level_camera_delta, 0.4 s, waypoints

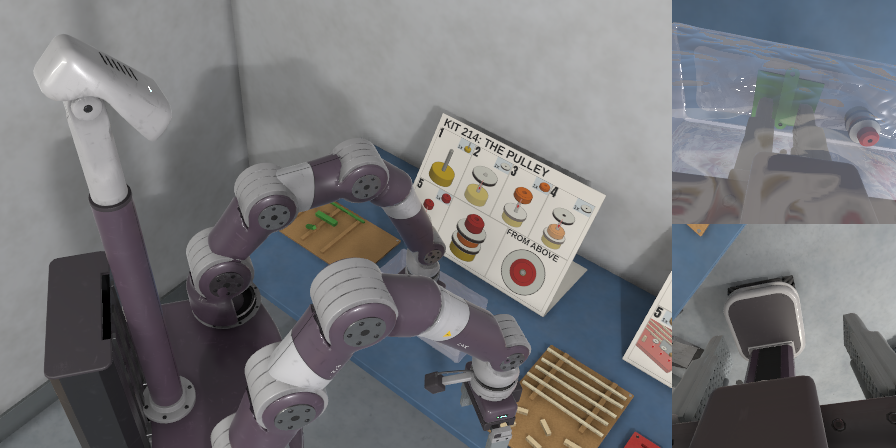R 228 1086 637, 0 100 0, 23 0 -97, 94. L 169 1294 1027, -1 100 -1, 74 0 -67, 20. Base. Camera 1319, 0 70 71, 100 0 0

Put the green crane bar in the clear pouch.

R500500500 L499411504 B500500500
